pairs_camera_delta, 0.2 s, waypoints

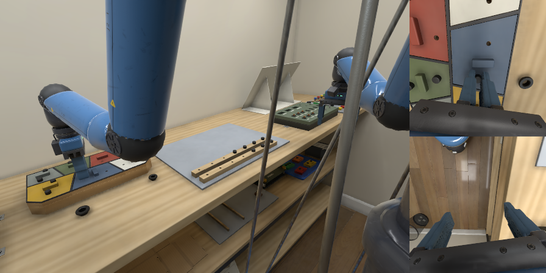R 488 -49 770, 6 92 38, -78 -19 60, 94. L -362 109 616, 7 92 38, 49 30 -82, 13. Base. Camera 364, -6 -92 -38

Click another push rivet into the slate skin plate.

R: position x=+0 y=+0 z=+0 | L: position x=+0 y=-2 z=+0 rotation rx=+0.0 ry=+0.0 rz=+0.1 grip=+15 | base forward=+0 left=+0 turn_left=+0.0
